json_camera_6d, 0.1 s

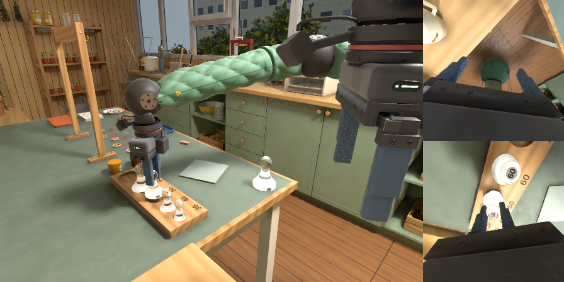R -152 95 647, 1 93 37, 24 -36 90, 27. L 162 38 277, 1 93 36, 24 -36 90, 110. Camera 406, -1 -93 -36
{"right": {"position": [-0.152, 0.095, 0.647], "rotation": [-0.971, -0.077, 0.227, 0.239, -0.358, 0.903], "gripper": 0.027}, "left": {"position": [0.162, 0.038, 0.277], "rotation": [-0.971, -0.079, 0.226, 0.239, -0.355, 0.904], "gripper": 0.110}}

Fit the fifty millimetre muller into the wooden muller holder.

{"right": {"position": [-0.151, 0.099, 0.649], "rotation": [-0.971, -0.077, 0.226, 0.239, -0.357, 0.903], "gripper": 0.000}, "left": {"position": [0.162, 0.038, 0.277], "rotation": [-0.971, -0.079, 0.226, 0.239, -0.354, 0.904], "gripper": 0.110}}
